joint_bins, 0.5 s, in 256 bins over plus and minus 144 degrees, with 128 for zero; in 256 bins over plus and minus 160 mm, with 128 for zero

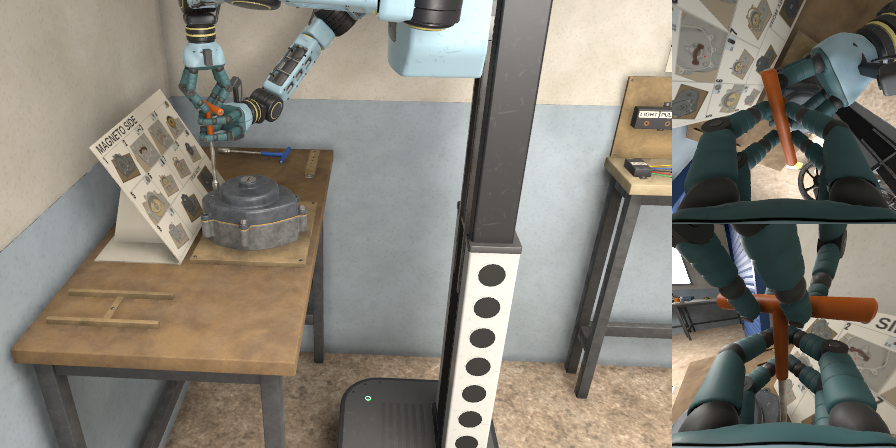R joints 57 44 -104 83 46 40 105, 518 -45 1091, 45 89 1, 89 -45 -1, 0, tips 18 -6 130, 19 4 130, -19 5 129, -19 -5 130. L joints 95 -4 -107 61 -77 77 -89, 510 -58 1145, 0 0 -100, -87 -48 0, 9, tips 18 6 130, 19 -19 130, -19 -10 130, -19 14 131. Torso joints 924. Base. Camera 157 1165 1520, 5 -88 -47, -100 -6 0

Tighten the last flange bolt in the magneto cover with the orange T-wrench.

128 128 128 128 128 128 128 0 128 128 128 128 128 128 128 128 128 128 128 128 126 128 131 128 125 129 76 0 128 128 128 128 128 128 128 128 128 128 128 128 128 128 128 128
